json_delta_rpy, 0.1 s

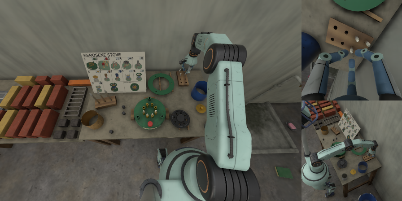R 653 -78 90, 0 0 -100, 100 -9 0, 21, tips 0 -18 146, 16 9 146, -16 9 146. Base. Head 0 62. Camera 35 210 747, 46 0 -89, 0 -100 0

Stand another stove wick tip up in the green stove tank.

{"arm": {"position": {"x": 1.2, "y": -1.3, "z": -3.5}, "grip": 0.15}}
